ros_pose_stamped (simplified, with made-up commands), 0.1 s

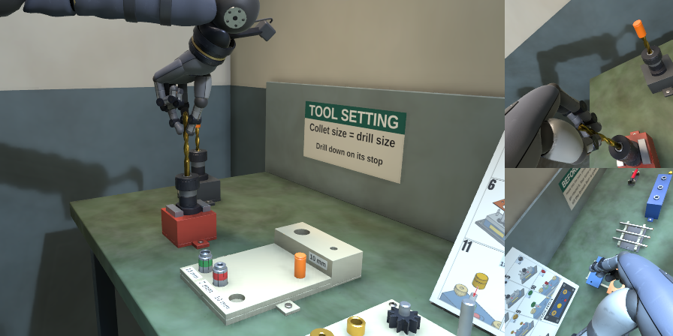R 470 -227 1219, 65 38 -66, 18 -92 -35, 96, tips 15 -12 123, 21 106 124, 4 106 125, -13 107 122, -28 104 102. L 489 522 1063, -3 9 -100, 27 -96 -10, 1, tips 16 -38 124, 24 -53 125, 6 -53 125, -10 -42 58, -21 -41 53. Camera 172 -138 1169, 55 80 -24, 82 -57 1
right_pose: {position: {x: 0.4703, y: -0.2274, z: 1.2188}, orientation: {x: -0.911, y: -0.022, z: -0.360, w: 0.200}}
right_gripper: {position: 0.0960}
right_thumb: {thumb_x: 0.0149, thumb_y: -0.0120, thumb_z: 0.1231}
right_index: {index_x: 0.0211, index_y: 0.1056, index_z: 0.1242}
right_middle: {middle_x: 0.0039, middle_y: 0.1063, middle_z: 0.1253}
right_ring: {ring_x: -0.0126, ring_y: 0.1067, ring_z: 0.1216}
right_little: {little_x: -0.0282, little_y: 0.1044, little_z: 0.1022}
left_pose: {position: {x: 0.4886, y: 0.5215, z: 1.0634}, orientation: {x: -0.989, y: -0.137, z: 0.010, w: 0.048}}
left_gripper: {position: 0.0006}
left_thumb: {thumb_x: 0.0159, thumb_y: -0.0378, thumb_z: 0.1242}
left_index: {index_x: 0.0240, index_y: -0.0534, index_z: 0.1255}
left_middle: {middle_x: 0.0061, middle_y: -0.0533, middle_z: 0.1253}
left_ring: {ring_x: -0.0100, ring_y: -0.0417, ring_z: 0.0584}
left_little: {little_x: -0.0215, little_y: -0.0405, little_z: 0.0531}

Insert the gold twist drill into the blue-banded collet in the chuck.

right_pose: {position: {x: 0.4702, y: -0.2275, z: 1.2188}, orientation: {x: -0.911, y: -0.022, z: -0.360, w: 0.200}}
left_pose: {position: {x: 0.4885, y: 0.5204, z: 1.0505}, orientation: {x: -0.989, y: -0.137, z: 0.010, w: 0.048}}
left_gripper: {position: 0.0000}
left_thumb: {thumb_x: 0.0162, thumb_y: -0.0439, thumb_z: 0.1223}
left_index: {index_x: 0.0230, index_y: -0.0499, index_z: 0.1242}
left_middle: {middle_x: 0.0060, middle_y: -0.0512, middle_z: 0.1240}
left_ring: {ring_x: -0.0101, ring_y: -0.0416, ring_z: 0.0582}
left_little: {little_x: -0.0211, little_y: -0.0406, little_z: 0.0533}
